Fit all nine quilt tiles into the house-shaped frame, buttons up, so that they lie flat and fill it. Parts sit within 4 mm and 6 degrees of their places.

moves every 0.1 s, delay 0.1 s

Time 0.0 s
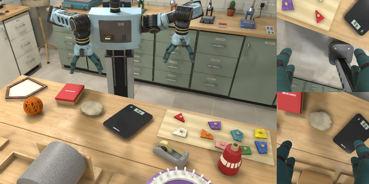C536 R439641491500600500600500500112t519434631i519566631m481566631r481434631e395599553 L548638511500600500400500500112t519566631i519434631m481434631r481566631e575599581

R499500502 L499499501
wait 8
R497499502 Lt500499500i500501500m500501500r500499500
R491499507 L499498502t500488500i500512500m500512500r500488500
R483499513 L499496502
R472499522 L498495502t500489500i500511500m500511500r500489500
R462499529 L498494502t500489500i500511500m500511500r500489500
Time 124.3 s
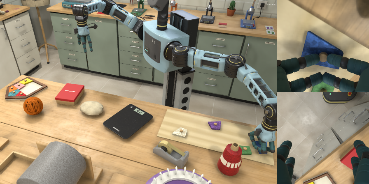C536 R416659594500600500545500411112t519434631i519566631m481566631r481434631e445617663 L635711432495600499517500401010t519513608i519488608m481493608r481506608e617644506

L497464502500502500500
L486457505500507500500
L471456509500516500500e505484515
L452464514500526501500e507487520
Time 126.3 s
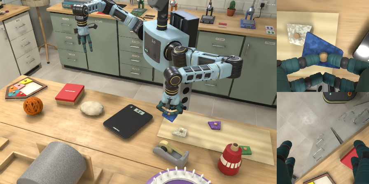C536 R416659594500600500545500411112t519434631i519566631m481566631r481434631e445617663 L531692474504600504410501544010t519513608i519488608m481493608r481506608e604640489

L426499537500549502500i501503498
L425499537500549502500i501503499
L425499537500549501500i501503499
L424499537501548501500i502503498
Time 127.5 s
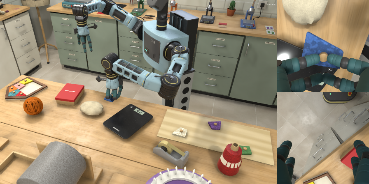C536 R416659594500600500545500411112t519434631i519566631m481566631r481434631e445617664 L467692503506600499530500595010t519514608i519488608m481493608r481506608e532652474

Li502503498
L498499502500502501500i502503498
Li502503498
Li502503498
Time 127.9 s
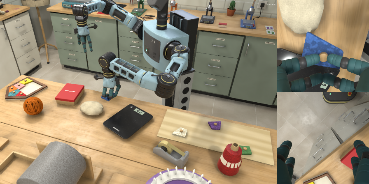C536 R416659594500600500545500411112t519434631i519566631m481566631r481434631e445617664 L464692504505600498534500594010t519514608i519488608m481493608r481506608e530652474

Li502503498
Li502503498
Li502503498 B504496500
Li502503498 B510489500
Li502503498 B517481500
Li502503498 B524474499
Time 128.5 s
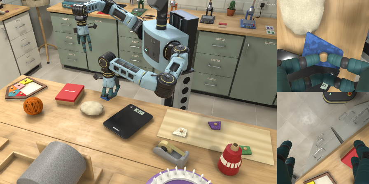C536 R413659595500600500545500411112t519434631i519566631m481566631r481434631e440617666 L462692505504600498534500594010t519514608i519488608m481493608r481506608e525652476

Li502503498 B531467499
Li502503498 B537461499
Li502503498 B541456500
Li502503498 B544453500
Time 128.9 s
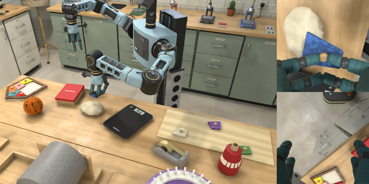C536 R393659603500600500545500411112t519434631i519566631m481566631r481434631e420617673 L442692512504600498534500594010t519514608i519488608m481493608r481506608e504652484

Li502503498 B546451499
Li502503498 B547449499
Li502503498 B547449499
Li502503498 B545451499
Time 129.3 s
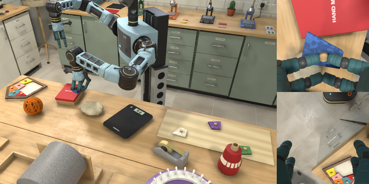C536 R366659613500600500545500411112t519434631i519566631m481566631r481434631e393617684 L415692522505600498534500594010t519514608i519488608m481493608r481506608e477652494

Li502503498 B542454499
Li502503498 B539458499
Li502503498 B535463499
Li502503498 B529469500
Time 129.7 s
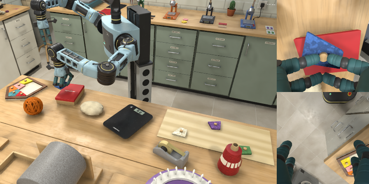C536 R342659623500600500544500410112t519434631i519566631m481566631r481434631e370617693 L390692532505600498534500594010t519514608i519488608m481493608r481506608e454652502

L502500499i502503498 B522476500
Li502503498 B515484500
Li502503498 B508492500
Li502503498
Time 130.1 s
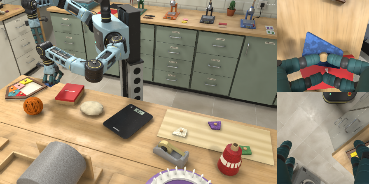C536 R330659627500600500544500410112t519434631i519566631m481566631r481434631e360616697 L378692537505600498534500594010t519514608i519488608m481493608r481506608e444652506

Li502503498
Li502503498
Li502503498
Li502503498
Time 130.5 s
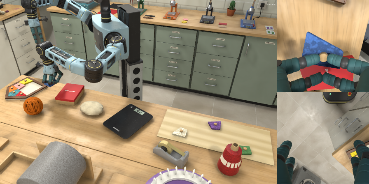C536 R330659627500600500544500410112t519434631i519566631m481566631r481434631e360617696 L378692536504600498534500594010t519514608i519488608m481493608r481506608e444652506

Li502503498
Li502503498
Li502503498
Li502503498
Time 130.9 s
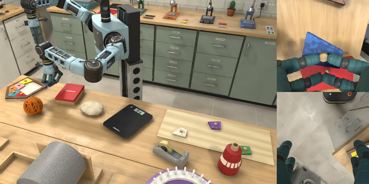C536 R330659627500600500544500410112t519434631i519566631m481566631r481434631e360617696 L378692536505600498534500594010t519514608i519488608m481493608r481506608e444652506

Li502503498
Li502503498
Li502503498
Li502503498
L497500501i502503498
L491501503i502503498
L480502505i502503498
